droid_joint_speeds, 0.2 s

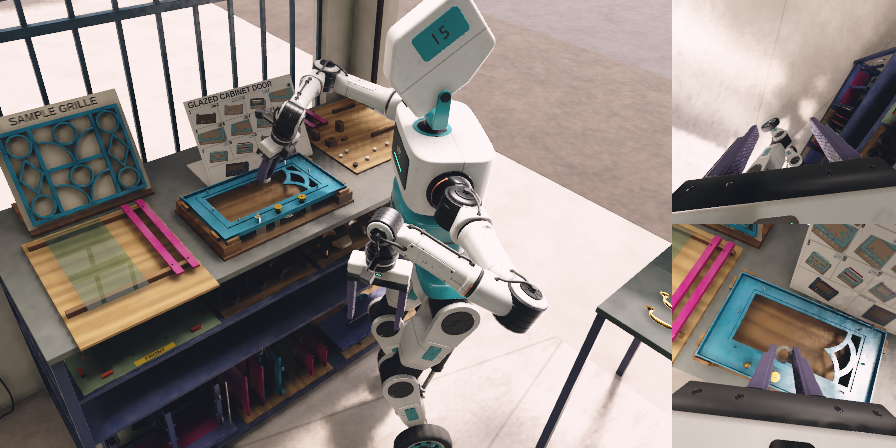R joints 101 32 -92 104 78 -102 110, 507 -180 165, 31 -28 -91, -65 -76 1, 29. L joints 102 101 -79 131 103 -109 -79, 260 419 169, 0 0 -100, 94 -35 0, 95. Torso joints 369. Base. Camera 465 1295 1123, -10 -78 -61, -100 9 4

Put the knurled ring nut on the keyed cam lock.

[-0.07, -0.64, -0.10, -0.64, -0.08, 0.28, -0.35, 1.00, 0.01, -0.01, 0.01, 0.00, 0.01, -0.01, 0.01, 0.26, -0.004, 0.000, 0.000, 0.00]
